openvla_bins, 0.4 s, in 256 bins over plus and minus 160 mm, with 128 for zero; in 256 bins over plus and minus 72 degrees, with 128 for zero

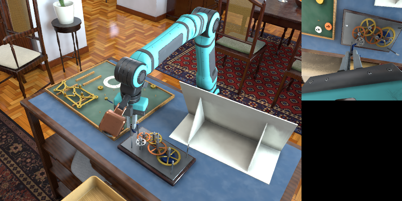R -72 88 982, -4 79 61, 96 20 -20, 10. Base. Camera 820, 3 -79 -61

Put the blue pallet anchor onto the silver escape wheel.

127 132 131 128 129 129 1 128 128 128
